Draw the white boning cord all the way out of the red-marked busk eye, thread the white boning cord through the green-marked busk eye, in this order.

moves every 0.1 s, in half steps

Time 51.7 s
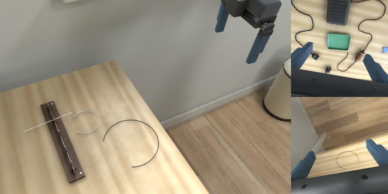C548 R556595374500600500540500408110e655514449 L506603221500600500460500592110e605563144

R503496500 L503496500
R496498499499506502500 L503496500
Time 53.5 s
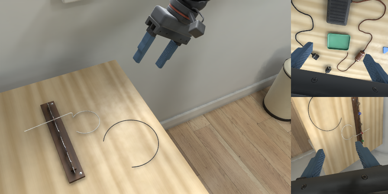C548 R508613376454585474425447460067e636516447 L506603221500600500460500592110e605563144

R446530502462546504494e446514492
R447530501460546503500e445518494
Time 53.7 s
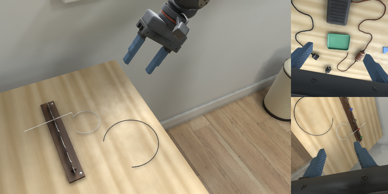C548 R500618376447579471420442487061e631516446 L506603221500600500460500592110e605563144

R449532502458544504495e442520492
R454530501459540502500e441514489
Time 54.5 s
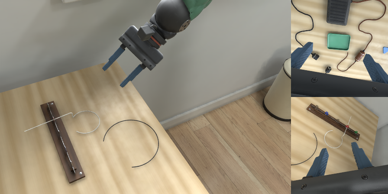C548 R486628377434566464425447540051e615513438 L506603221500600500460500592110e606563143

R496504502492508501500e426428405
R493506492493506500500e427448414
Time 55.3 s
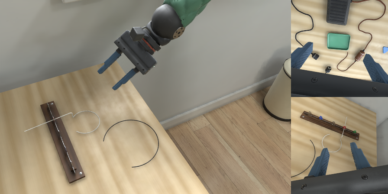C548 R481631377430560462431456557046e604504424 L506602221500600500460500592110e606563143

R467532498460526497494e469592549
R460542500451530496500e471616563
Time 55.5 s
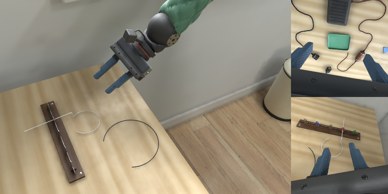C548 R477636376426554460437468571041e602512429 L506603220500600500460500592110e606563143

R459540505448530496497e479630569
R469530505457522498500e498638573 L504496501
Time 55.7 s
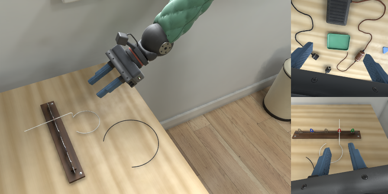C548 R472641377423548458445484582038e601525437 L506603221500600500460500592110e605563144

R477522501466516499500e512640571
R485514497476512499500e511618553
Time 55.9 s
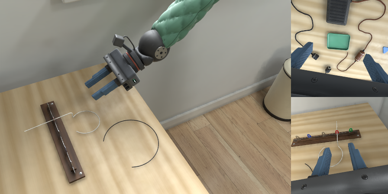C548 R470644378421543457450495586038e603538444 L506603221500600500460500592110e606563143

R492510497483508500500e504594535
R497502498490504500500e500562520 L501498498
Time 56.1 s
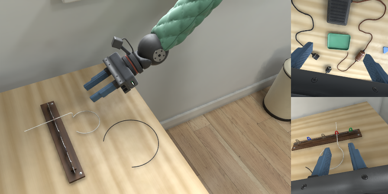C548 R469645377420541456452500588038e604546448 L506603221500600500460500592110e606563143

hold
hold
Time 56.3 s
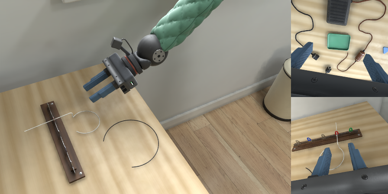C548 R469645377420541456452500588038e604547448 L506603221500600500460500592110e606563143

R503496500
R503496500500500500497
R498500496e489534504
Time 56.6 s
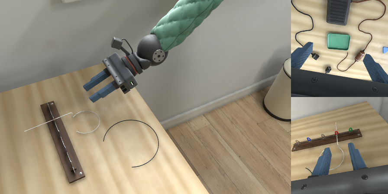C548 R469645377420541456452500588038e604547449 L506603221500600500460500592110e606563143

R490504490e482548504
R479510482502500501497e475564504
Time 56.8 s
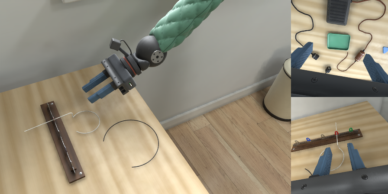C548 R467646376420541456452500588035e603550449 L506603221500600500460500592110e606563143

R469516475502500501494e469574502
R471516476e470566497
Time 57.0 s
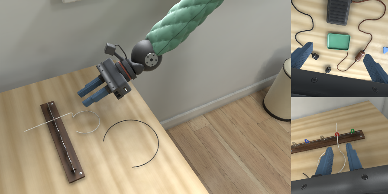C548 R464648374420541456452500588029e601556449 L506603221500600500460500592110e606563143

R477512481e472554494
R480508483e475544494 L504496498
